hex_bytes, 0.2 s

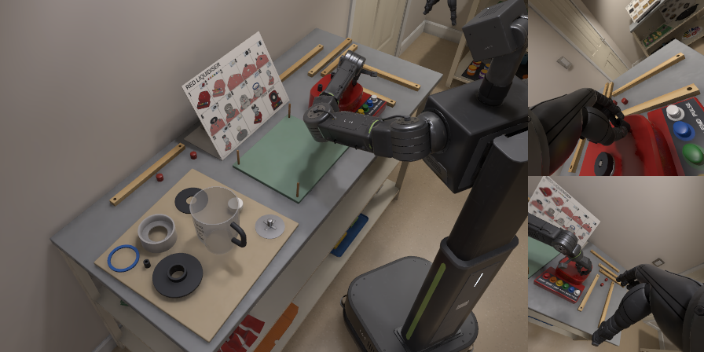R 542 765 1360, 0 100 0, -69 0 72, 81, tips 13 -10 103, 18 89 104, 3 90 105, -11 90 102, -24 88 86. L 327 1075 1458, 4 99 17, -24 17 -96, 10, tips 14 -29 104, 21 -52 105, 5 -51 105, -9 -36 47, -18 -35 43. Base. Camera 2051, -1 74 67, 100 1 0

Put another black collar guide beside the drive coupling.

8008008008008008000008008008008008008008008008008008008008008008007FB80D862800800800FFF800800800800800800800800800800800800800800800800800800
